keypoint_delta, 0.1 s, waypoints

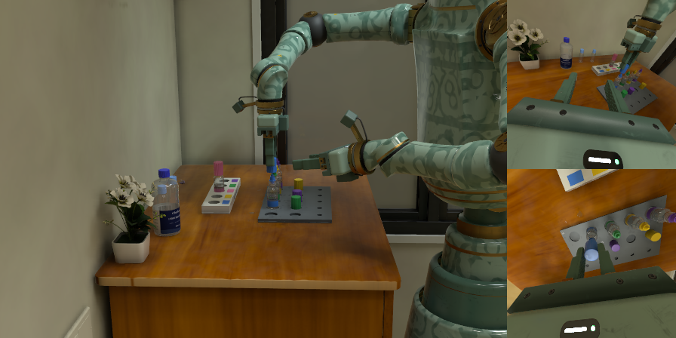R 36 383 1573, 1 100 0, 18 0 98, 24. L 107 328 1325, -76 20 62, 64 0 77, 52. Base. Camera 520, -1 25 97, 100 2 0

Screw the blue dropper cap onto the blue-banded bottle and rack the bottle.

R500502500502500510498500490 L501499500500501500500501500 B500500500
